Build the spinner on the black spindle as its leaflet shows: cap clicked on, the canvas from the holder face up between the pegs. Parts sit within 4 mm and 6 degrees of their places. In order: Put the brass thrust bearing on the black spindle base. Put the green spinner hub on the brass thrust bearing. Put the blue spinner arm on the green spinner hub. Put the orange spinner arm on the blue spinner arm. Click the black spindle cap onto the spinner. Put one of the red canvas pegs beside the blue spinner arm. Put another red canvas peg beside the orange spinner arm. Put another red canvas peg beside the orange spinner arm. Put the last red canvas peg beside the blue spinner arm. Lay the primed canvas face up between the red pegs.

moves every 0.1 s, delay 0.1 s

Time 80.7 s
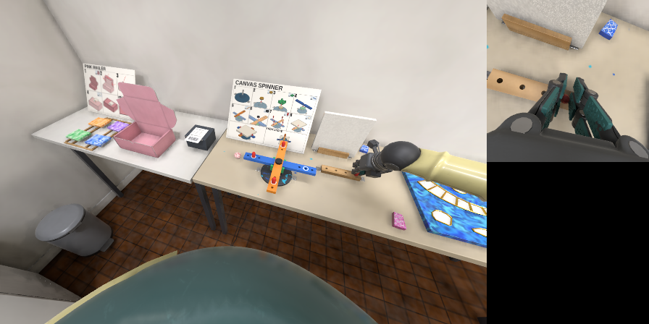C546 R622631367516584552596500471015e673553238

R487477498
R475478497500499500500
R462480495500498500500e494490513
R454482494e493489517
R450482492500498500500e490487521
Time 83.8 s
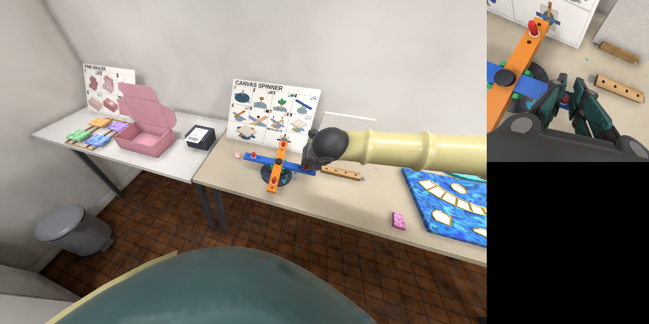C546 R563617364512584553598499478015e654538272

R500500500500500500531
hold
hold
hold
hold
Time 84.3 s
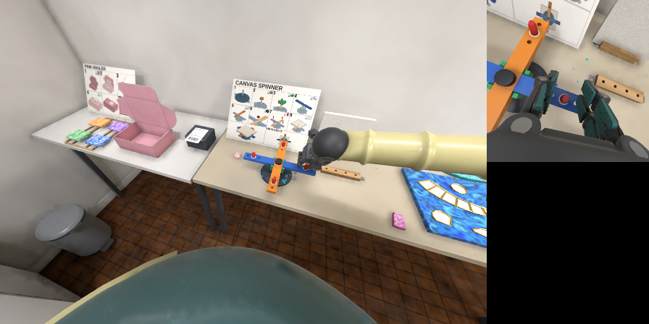C546 R563617364512584553598499478046e654538272

hold
R500490500e502499497
R500481500500499500500
R504476501500498500500
R510475504500495500500
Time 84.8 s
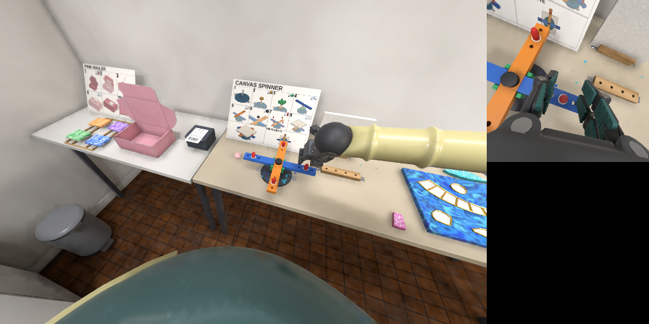C546 R563612364512584554598500479046e655537271

R521476509500489501500
R531479512500484501500
R537481513500482501500
R537482514500482501500
R537483515500481501500e516514471
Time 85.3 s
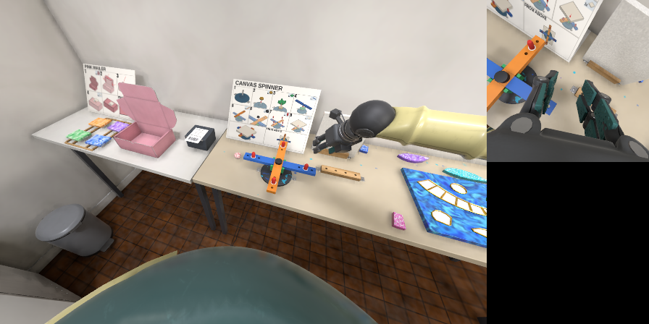C546 R577600369497584554600501503046e662535256

R537483515500481501500e514517477
R537483514500481501500
R537483514500481501500
R536483514501481501500
R537482514501481501500
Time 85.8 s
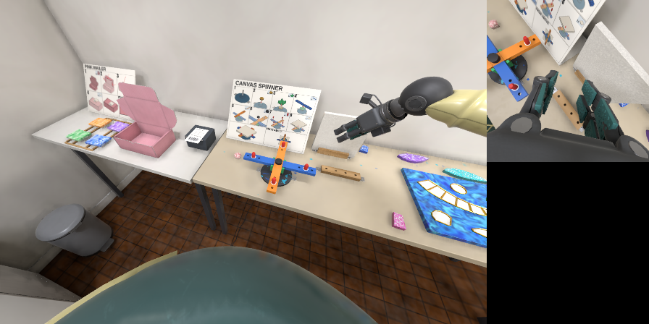C546 R597591377477584550593503538046e669542245

R537483514500482501500
R537483514500482500500
R535485515500481500500
R535486515500481501500e497514516
R534490515500481501500e495515521
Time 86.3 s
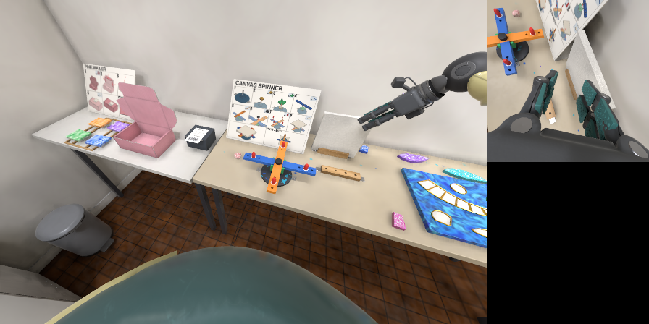C546 R617582384460583539574505567046e670549246

R533494516500482500500
R531498518500482500500
R528502518500482500500
R524507518500483500500
R519511517500485500500
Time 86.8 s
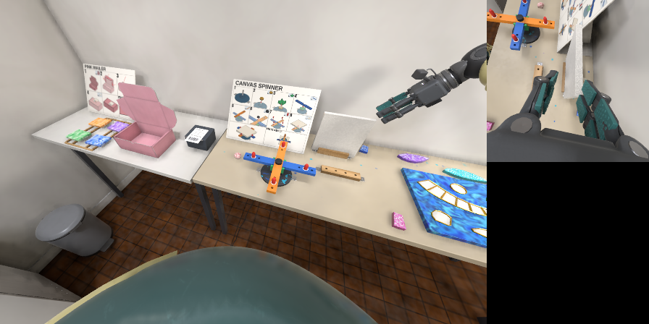C546 R634580393447582523547506588046e665555261

R513512514500488499500
R507509510500492499500
R502505505500496499500
hold
hold
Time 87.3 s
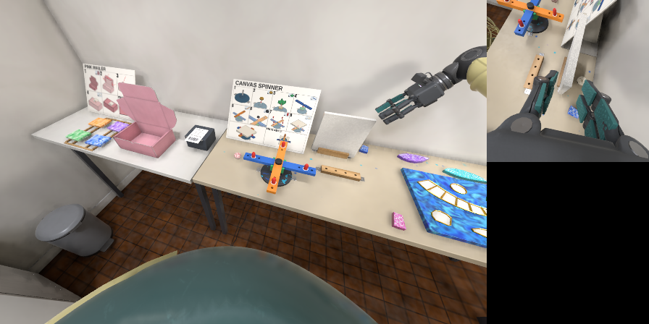C546 R640585399444582514531506595046e659558273

hold
R493508501
R486517502499500500500
R480525504
R479528505
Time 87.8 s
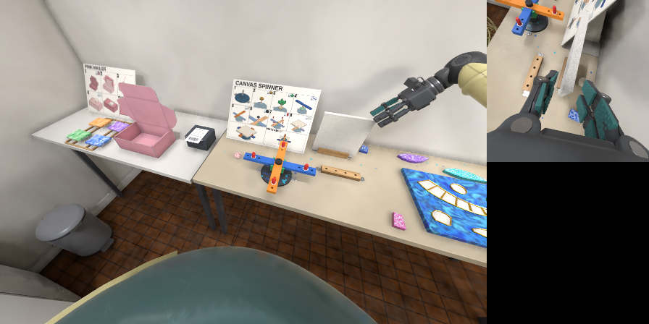C546 R636590399444582513532507595046e659560273

R482524504
R488517502
R494508501
hold
hold
